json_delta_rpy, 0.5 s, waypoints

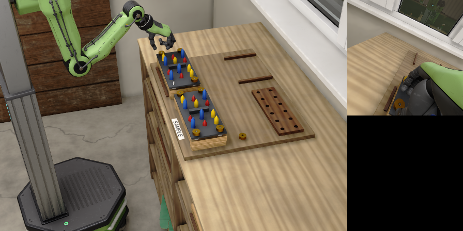R 468 -149 118, 4 17 -98, 97 -24 0, 36, tips 15 21 124, 24 72 125, 6 72 126, -10 40 66. Base. Camera -204 -1736 1060, 33 73 -60, 90 -43 -4

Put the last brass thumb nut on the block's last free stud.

{"arm": {"position": {"x": 0.0, "y": 0.5, "z": 22.7}, "rotation": {"roll": -9.6, "pitch": 2.6, "yaw": 14.8}, "thumb": {"thumb_x": -0.3, "thumb_y": -0.4, "thumb_z": 0.0}, "index": {"index_x": 0.5, "index_y": 0.9, "index_z": 0.0}, "middle": {"middle_x": 0.4, "middle_y": 0.3, "middle_z": -0.5}, "ring": {"ring_x": 0.0, "ring_y": 0.0, "ring_z": -0.2}}, "base": {"forward": 0.2, "left": 0.0, "turn_left": 0.0}}
